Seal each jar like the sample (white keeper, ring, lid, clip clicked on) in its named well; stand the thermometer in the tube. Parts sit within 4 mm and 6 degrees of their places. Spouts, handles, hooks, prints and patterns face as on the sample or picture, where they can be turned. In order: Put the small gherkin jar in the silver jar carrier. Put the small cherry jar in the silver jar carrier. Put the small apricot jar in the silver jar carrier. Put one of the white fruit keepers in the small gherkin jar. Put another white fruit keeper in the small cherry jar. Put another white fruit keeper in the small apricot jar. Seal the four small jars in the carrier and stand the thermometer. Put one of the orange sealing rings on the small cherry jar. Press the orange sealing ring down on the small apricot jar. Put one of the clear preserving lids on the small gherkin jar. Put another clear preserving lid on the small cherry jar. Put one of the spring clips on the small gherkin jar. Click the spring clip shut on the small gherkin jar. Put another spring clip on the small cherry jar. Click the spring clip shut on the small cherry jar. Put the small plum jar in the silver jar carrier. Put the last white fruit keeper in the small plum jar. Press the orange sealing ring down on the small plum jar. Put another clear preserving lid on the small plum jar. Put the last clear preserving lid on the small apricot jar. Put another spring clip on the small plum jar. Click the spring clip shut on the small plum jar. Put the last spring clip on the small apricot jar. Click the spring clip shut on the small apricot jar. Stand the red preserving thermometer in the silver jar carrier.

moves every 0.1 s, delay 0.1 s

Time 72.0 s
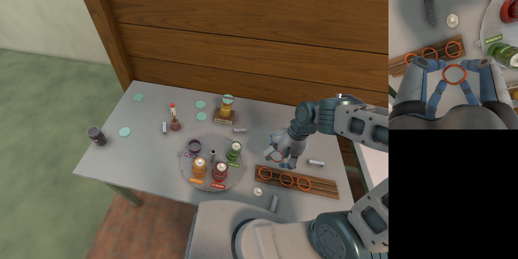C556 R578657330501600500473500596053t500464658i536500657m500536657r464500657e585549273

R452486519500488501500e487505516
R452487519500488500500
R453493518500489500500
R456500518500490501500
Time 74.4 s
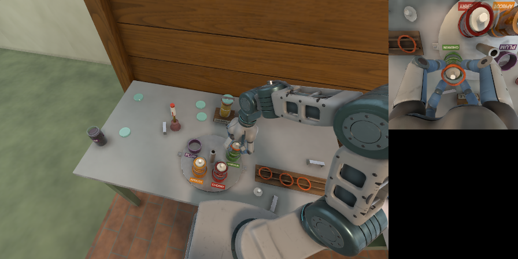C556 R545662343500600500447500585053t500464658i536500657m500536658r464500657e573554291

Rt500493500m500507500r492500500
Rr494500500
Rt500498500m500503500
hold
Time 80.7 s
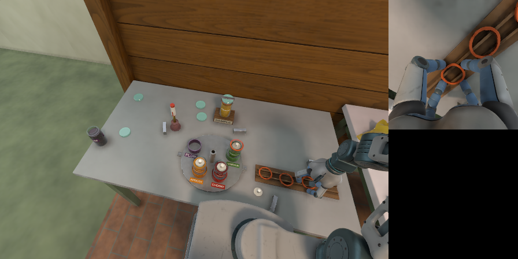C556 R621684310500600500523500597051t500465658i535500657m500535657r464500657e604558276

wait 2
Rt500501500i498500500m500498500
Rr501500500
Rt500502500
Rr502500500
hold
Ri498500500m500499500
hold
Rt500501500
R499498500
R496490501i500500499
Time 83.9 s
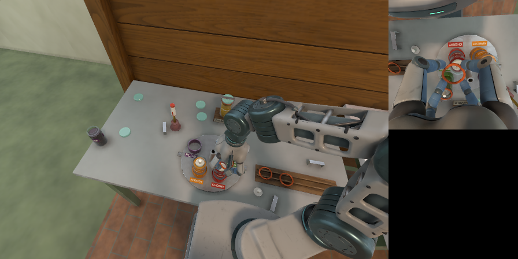C556 R529653318501600500449500586053t500464658i536500658m500536658r464500658e574550276

hold
hold
hold
hold
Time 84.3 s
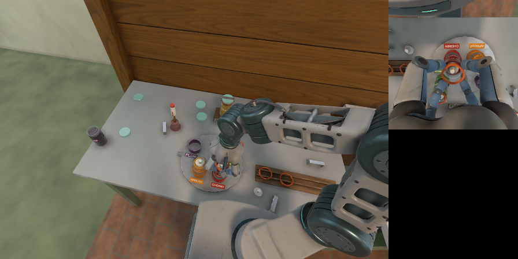C556 R527656319500600500447500585053t500464658i536500658m500536658r464500658e571550279

R501503500
R501507500
R501509500
R501510500
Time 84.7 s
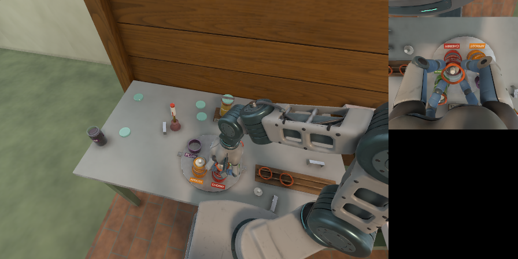C556 R527658319500600500447500585053t500464658i536500658m500536658r464500658e571551280

R501509499
R501508499
R501505499
hold
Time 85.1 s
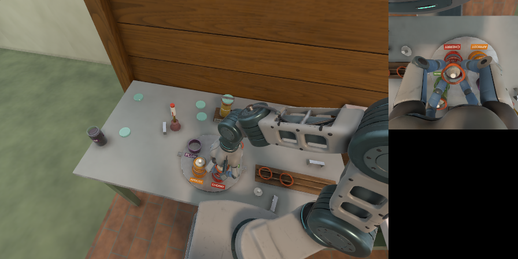C556 R527661318500600500447500585054t500464658i536500658m500536658r464500658e570551281

hold
R500500500
Rt500495500i506500500m500505500r494500500
Rt500494500i508500500m500507500r493500500
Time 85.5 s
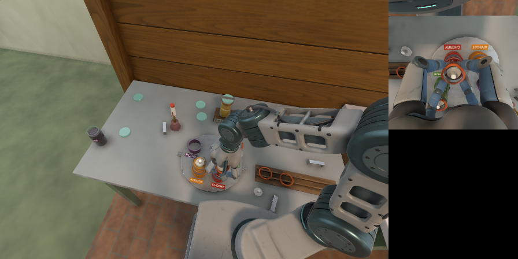C556 R527661318500600500447500585056t500463658i537500658m500537658r463500658e570551281

Ri506500500
Rm500503500
hold
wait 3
R501490500t500493500i506500500m500506500r493500500
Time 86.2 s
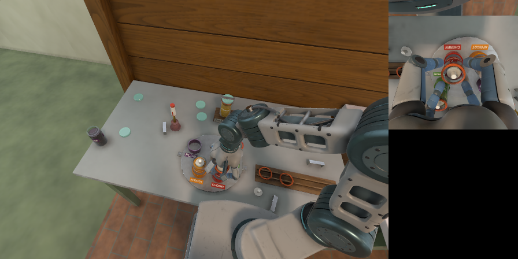C556 R527662318500600500447500585066t500458658i543500658m500543658r457500658e570551281

R504480500500501500500
R517476499500505500500
R531479498500511500500r498500500
R542490496500514500500
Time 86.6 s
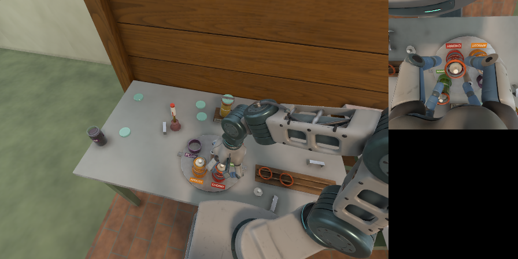C556 R530655318500600500450500586078t500452658i548500658m500548658r452500658e574550277

R547502496499514500500
R549511497499514499500
R549515497500515499500
R549517496500515499500
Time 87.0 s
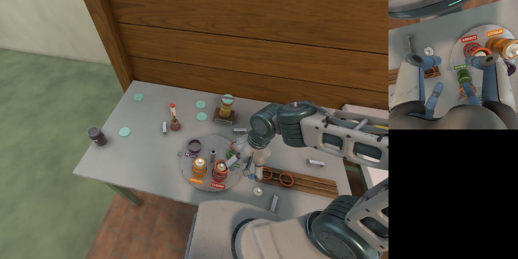C556 R552655317500600500471500596079t500451658i549500658m500549658r451500658e583548266

R549517496500515500500
R548517497500515500500
R548517496500515499500
R548517496500514499500e505505500
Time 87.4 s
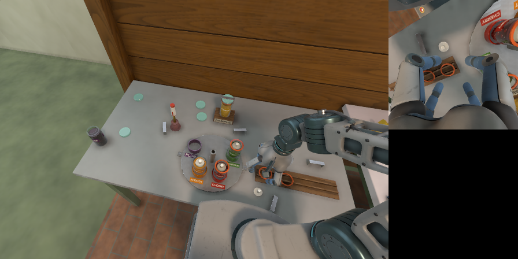C556 R573662316499600500493500600079t500451658i549500658m500549658r451500658e586549264

R547519497500514499500
R544521496501514500500
R539523498501514500500
R528522498500511499500
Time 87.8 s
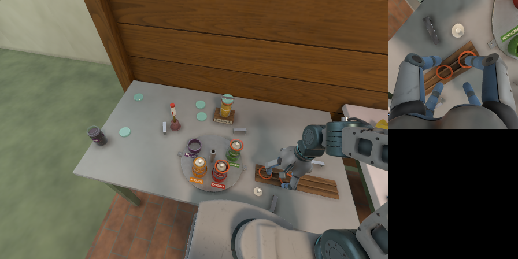C556 R592671314499600500514500599079t500451658i549500658m500549658r451500658e590552268

R517519499500506499500
R507511500500503499500
R502504500
hold
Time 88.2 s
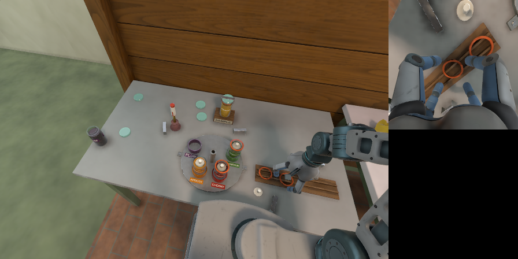C556 R599678314500600500523500597079t500451658i549500658m500549658r451500658e592554272

hold
R502506503
R504512505
R504515505
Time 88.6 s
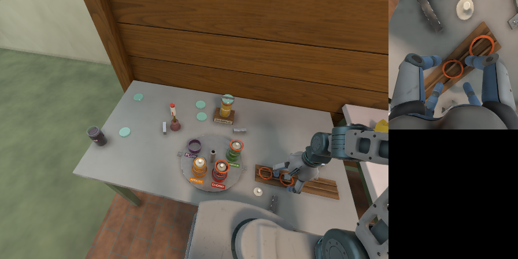C556 R599679314500600500523500597079t500451658i549500658m500549658r451500658e593555276

R502515502
R500509500
hold
R500500500
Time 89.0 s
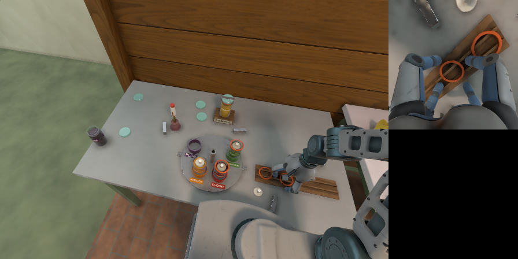C556 R600684315500600500523500597079t500451658i549500658m500549658r451500658e594557279

hold
R500500500t500507500i493500500m500493500r506500500
R498500500t500513500i487500500m500487500r512500500
R497500500t500513500i487500500m500487500r512500500
Rt500502499i497500499m500497499r503500499
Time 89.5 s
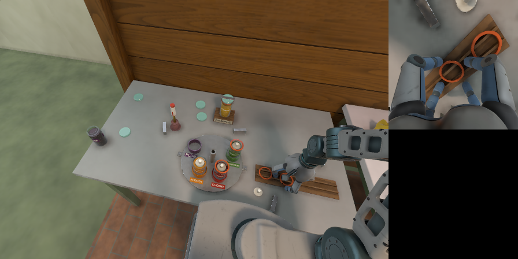C556 R599684315500600500523500597061t500460658i541500658m500541658r459500658e593557280

Rt500502499i497500499m500497499r503500499
Rt500502499i497500499m500497499r503500499
Rr503500500
Rt500502500
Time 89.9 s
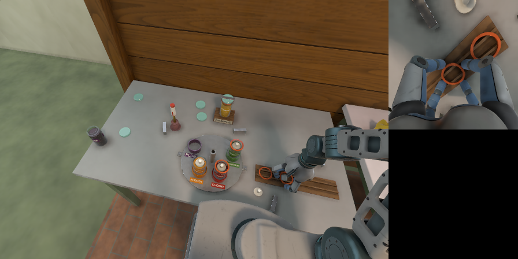C556 R599684315500600500523500597053t500464657i536500657m500536657r463500657e593557279

hold
hold
hold
hold
R499489500500499500500
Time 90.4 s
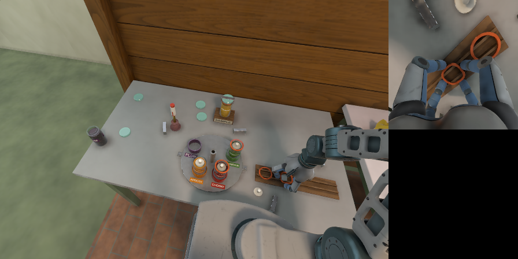C556 R599684315500600500523500597051t500465657i535500657m500535657r464500657e593557279

R497477500i500500501m500500501
R491466501500495500500t500499500i501500500m500501500
R483460502500491500500i501500500m500501500
R471460503500489500500
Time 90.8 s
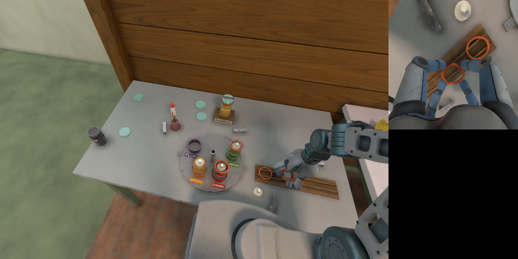C556 R595671316500600500516500599052t500464657i536500657m500536657r464500657e590551269

R460466503500489500500
R452475504499488501500
R449482505499488501500
R448487506500489500500
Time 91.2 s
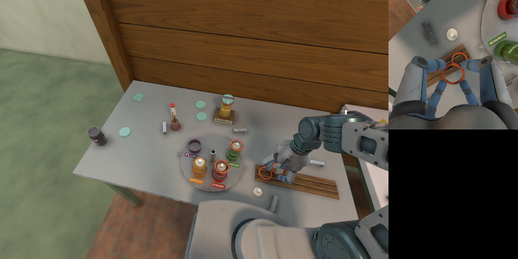C556 R579660317500600500501500600053t500464657i536500657m500536657r464500657e587549262

R447489505500489500500e490501508
R446489505499488501500
R446489504499488501500
R447489506500489501500
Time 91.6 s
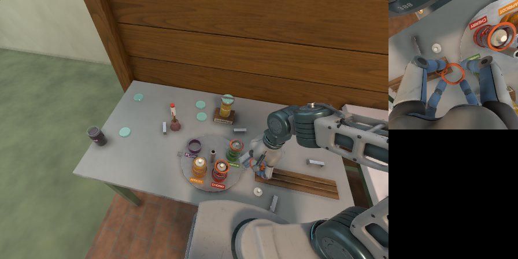C556 R554655319500600500482500598053t500464657i536500657m500536657r464500657e582549267

R447489506500489500500
R447489505500488500500
R447489505500488501500
R447490505500489501500
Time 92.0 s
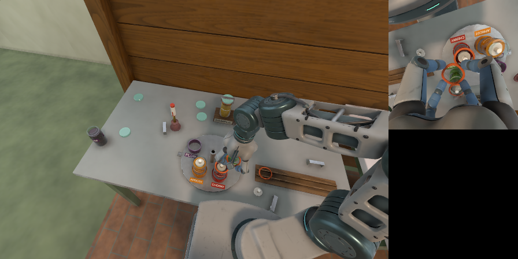C556 R531650321501600500466500594053t500464657i536500657m500536657r464500657e575549276

R447493504500489501500
R448501505500489501500
R453510505500489500500e468511521
R468518503500492500500
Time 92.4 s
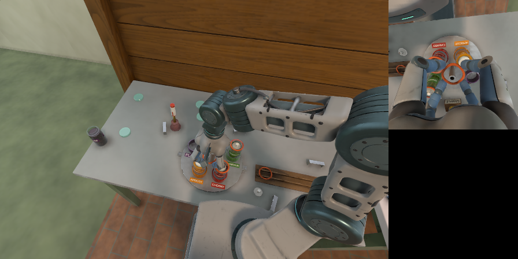C556 R510650323501600500451501587053t500464657i536500657m500536657r464500657e562552286

R484520501500495501500
R496513501501497501500
R500505501
hold
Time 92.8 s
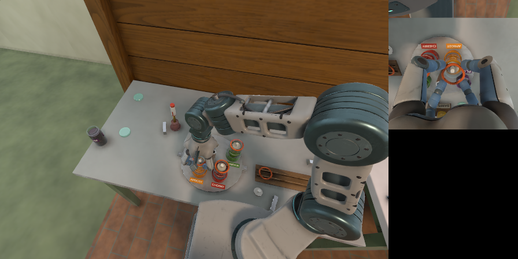C556 R505656323501600500446500584053t500464657i536500657m500536657r464500657e558555289

hold
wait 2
R501500499
hold
hold
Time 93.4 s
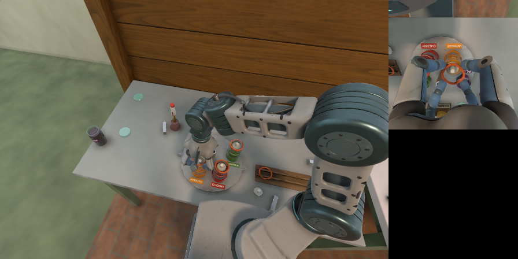C556 R506656323500600500447500585053t500464657i536500657m500536657r464500657e558554289

hold
R500503500
R501507501
R501509501
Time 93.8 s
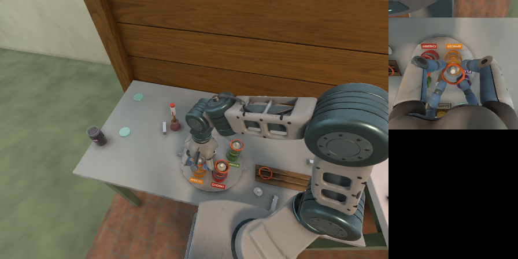C556 R506657323500600500447500584053t500464657i536500657m500536657r464500657e557555289

R500509500
R500509499
R500508499
R500505500
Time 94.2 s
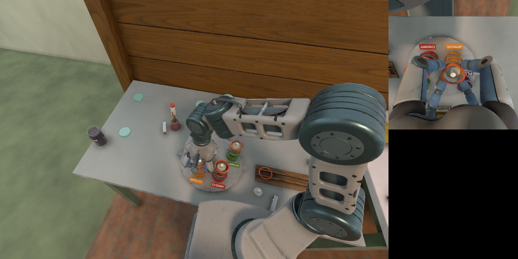C556 R506661323500600500447500585053t500464657i536500657m500536657r464500657e556556290

hold
hold
hold
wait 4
Rt500493500i507500500m500506500r493500500
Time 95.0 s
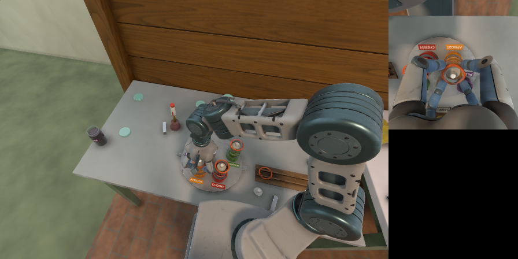C556 R506661323500600500447500585053t500464657i536500657m500536657r464500657e556556290

Ri508500500
Ri506500500
Ri502500500r498500500
Rm500501500
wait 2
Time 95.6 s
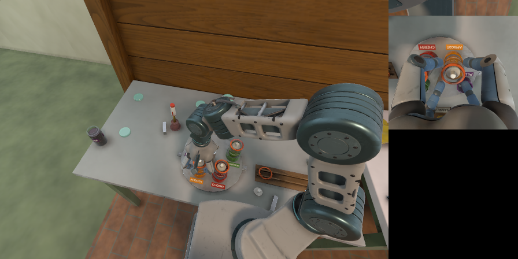C556 R506661323500600500447500585066t500457657i543500657m500542657r457500657e556556290

R501489501t500497500i503500500m500504500r496500500
R501479505
R501476520500498500500t500497500
R501480536499496500500
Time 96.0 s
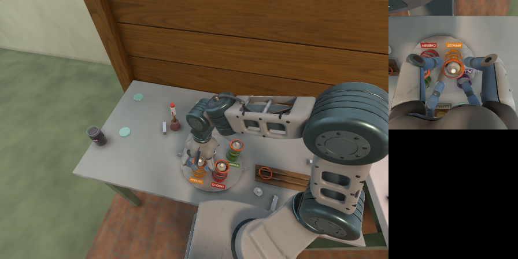C556 R506656325500600501446500584072t500455657i545500657m500545657r454500657e558555290

R502492547499495500500m500501500
R503505552500495500500
R503514553501495500500
R503517553501496500500e486520533
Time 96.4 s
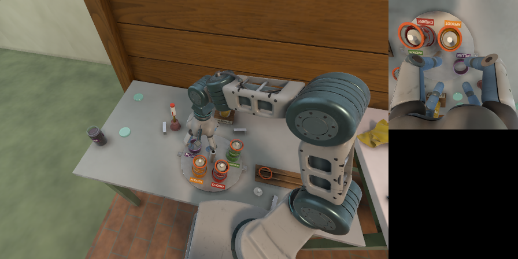C556 R507655348500600499440500580074t500454657i546500657m500546657r454500657e554559303

R503518552501496500500e488522533
R504518552501495500500e489524535
R503519552501495500500e489524535
R502519552501495500500
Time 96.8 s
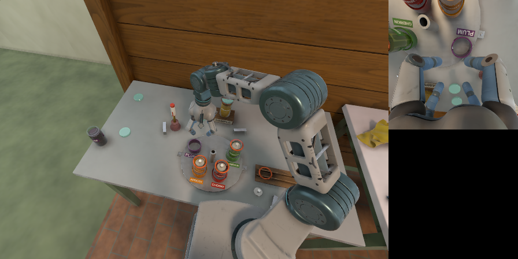C556 R508662370500600499434501575074t500454657i546500657m500546657r454500657e549569318

R502519552501495500500
R502520552501496500500
R503522550501496501500
R502524544501496501500
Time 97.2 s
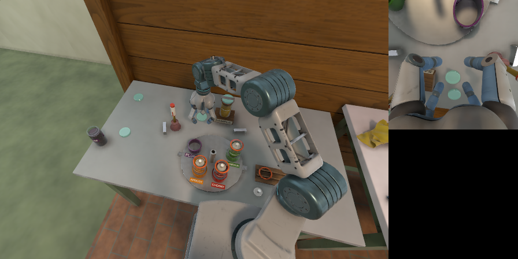C556 R509671392500600499429501571074t500454657i546500657m500546657r454500657e544580334

R501524532501496500500
R500522519
R500514508
hold
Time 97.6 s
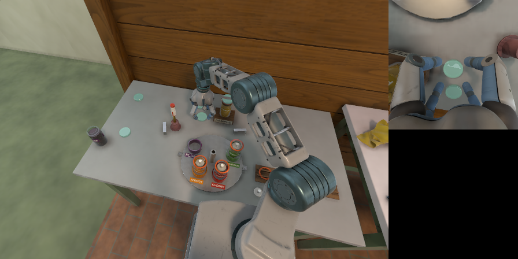C556 R510679401500600499427501568074t500454657i546500657m500546657r454500657e541588341

hold
hold
R500500500
R500501500t500504500i495500500m500495500r504500500
R500506500
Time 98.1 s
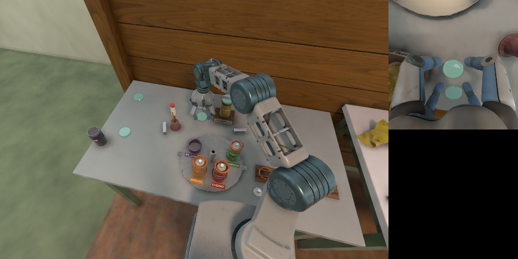C556 R510679401500600500427500568074t500454657i546500657m500546657r454500657e541589341

R500512500t500504500m500495500r504500500
R500516501t500504500i495500500m500495500r504500500
R500515501t500504500i495500500m500495500r504500500
R500509500t500504500m500495500r504500500
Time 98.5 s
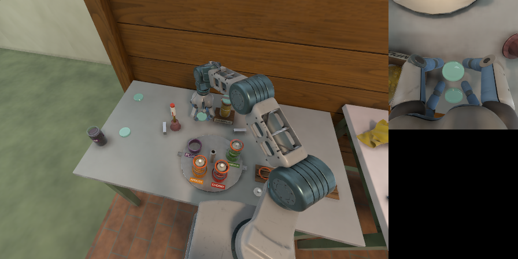C556 R510684401500600500427500568061t500459657i540500657m500540657r459500657e540591343

Rt500504500i495500500m500495500r504500500
Rt500504500i496500500m500495500r504500500
Rt500504500i495500500m500495500r504500500
Rt500499500i501500500m500501500r504500500
